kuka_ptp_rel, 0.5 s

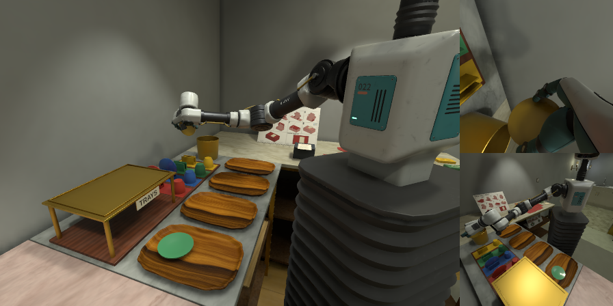R joints 13 61 78 3 -81 9, 357 -765 214, -53 -59 -61, 79 -61 -9, 81, tips 15 -2 125, 22 87 127, 7 102 125, -10 43 56, -22 42 51. Torso joints 378. Base. Camera 535 319 445, -34 -88 -32, -94 35 2

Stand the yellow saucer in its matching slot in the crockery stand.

PTP_REL {A1 0.12, A2 -8.51, A3 -8.70, A4 -8.85, A5 8.87, A6 2.67}
GRIP(66.4)
